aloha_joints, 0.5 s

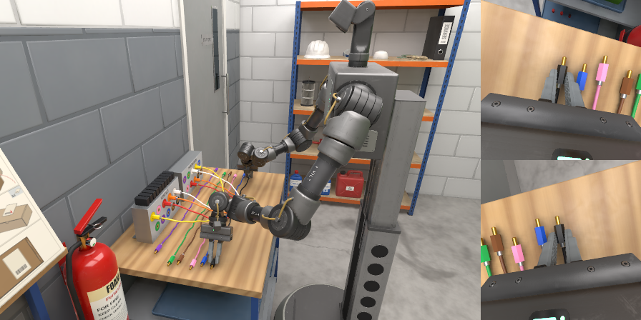R joints 22 21 -46 78 49 -101 77, 490 -364 17, 0 -47 -88, -100 1 0, 15. L joints 23 20 -50 79 42 -104 88, 487 327 17, 0 47 -88, 100 1 0, 15. Torso joints 906. Base. Camera 211 1126 771, 20 -90 -40, -98 -22 0
[0.401, 0.352, -0.870, 1.387, 0.740, -1.809, 1.534, 0.14, 0.388, 0.373, -0.810, 1.357, 0.860, -1.769, 1.346, 0.14, 0.906, 0.000, 0.000, 0.000]

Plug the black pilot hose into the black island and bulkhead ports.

[0.452, 0.490, -1.044, 1.662, 0.732, -1.848, 1.612, 0.00, 0.430, 0.527, -0.987, 1.644, 0.867, -1.811, 1.413, 0.00, 0.906, 0.000, 0.000, 0.000]
